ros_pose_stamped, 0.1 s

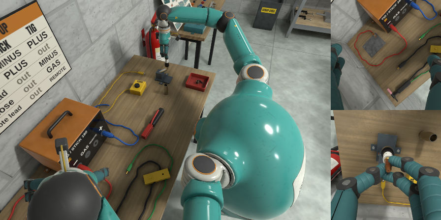R 548 -321 181, -1 0 -100, -34 94 0, 0, tips 0 -5 144, 12 12 146, -12 -1 143. L 298 446 423, 60 -10 -80, -55 -77 -31, 126, tips 0 75 145, 12 -74 147, -12 -74 147. Base. Camera 31 453 840, 36 -52 -78, -84 -54 -3
right_pose: {position: {x: 0.5479, y: -0.3209, z: 0.1808}, orientation: {x: 0.174, y: -0.985, z: 0.000, w: 0.003}}
right_gripper: {position: 0.0000}
right_thumb: {thumb_x: 0.0000, thumb_y: -0.0050, thumb_z: 0.1436}
right_index: {index_x: 0.0115, index_y: 0.0118, index_z: 0.1464}
right_middle: {middle_x: -0.0115, middle_y: -0.0012, middle_z: 0.1429}
left_pose: {position: {x: 0.2978, y: 0.4460, z: 0.4230}, orientation: {x: -0.888, y: 0.332, z: -0.314, w: 0.059}}
left_gripper: {position: 0.1261}
left_thumb: {thumb_x: 0.0000, thumb_y: 0.0752, thumb_z: 0.1454}
left_index: {index_x: 0.0115, index_y: -0.0741, index_z: 0.1465}
left_middle: {middle_x: -0.0115, middle_y: -0.0741, middle_z: 0.1465}
base: {forward: 0.0000, left: 0.0000, turn_left: 0.000}

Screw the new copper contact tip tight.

right_pose: {position: {x: 0.5466, y: -0.3224, z: 0.1819}, orientation: {x: 0.034, y: -0.999, z: 0.004, w: 0.000}}
right_thumb: {thumb_x: 0.0000, thumb_y: 0.0202, thumb_z: 0.1273}
right_index: {index_x: 0.0115, index_y: -0.0146, index_z: 0.1336}
right_middle: {middle_x: -0.0115, middle_y: -0.0171, middle_z: 0.1338}
left_pose: {position: {x: 0.2975, y: 0.4463, z: 0.4229}, orientation: {x: -0.888, y: 0.332, z: -0.314, w: 0.059}}
base: {forward: -0.0001, left: -0.0001, turn_left: 0.000}
